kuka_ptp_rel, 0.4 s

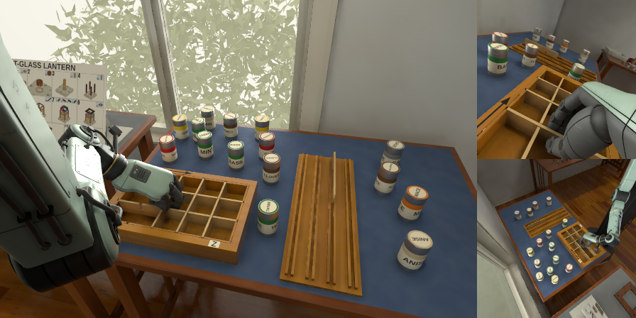R joints -51 7 77 -39 -100 133, 445 206 46, 25 -1 -97, 20 -98 6, 6, tips 19 44 149, 31 69 150, 8 68 150, -14 52 67. Torso joints 819. Base. Camera 18 -219 622, 71 36 -61, 43 -90 -3

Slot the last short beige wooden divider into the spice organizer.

PTP_REL {A1 -0.01, A2 -0.09, A3 0.61, A4 -0.06, A5 -0.40, A6 -0.33}
GRIP(12.6)
SET_thumb({thumb_x -0.1, thumb_y -1.3, thumb_z 0.1})
SET_index({index_x 0.0, index_y 1.3, index_z 0.1})
SET_middle({middle_x 0.0, middle_y 1.3, middle_z 0.1})
SET_ring({ring_x 0.0, ring_y -3.6, ring_z 8.9})
